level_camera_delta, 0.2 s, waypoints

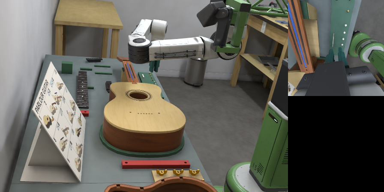R 128 631 1746, 0 100 0, 90 0 44, 17. Base. Camera 1624, 5 41 91, 99 -12 0

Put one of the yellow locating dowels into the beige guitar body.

R501516531500465500500 B500500500
